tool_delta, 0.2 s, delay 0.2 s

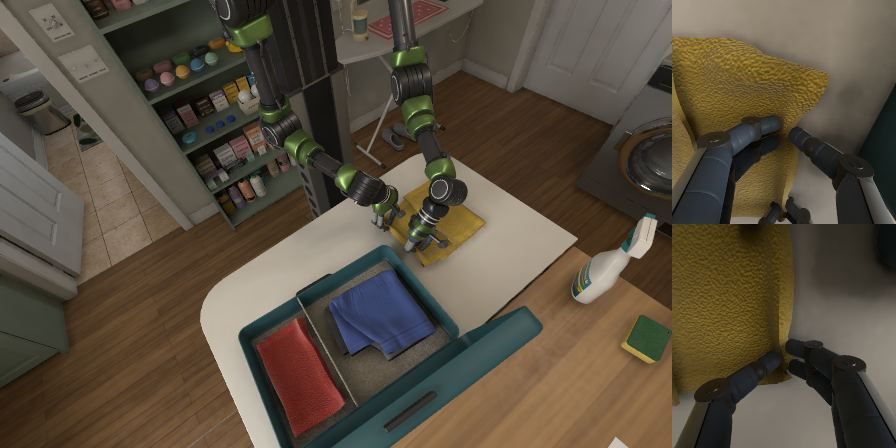R 54 876 620, 4 100 -5, -77 0 -64, 5, tips 0 -12 145, 12 10 147, -12 11 147. L 138 876 521, -4 100 6, -81 0 -58, 8, tips 0 13 145, 12 -12 146, -12 -11 147. Base. Camera 895, -11 81 58, 99 13 0

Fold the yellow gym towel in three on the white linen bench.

R500498501500500500495t500505501i500492500m500492500 L500497502500500500492t500492500i500507500m500508500 B500500500
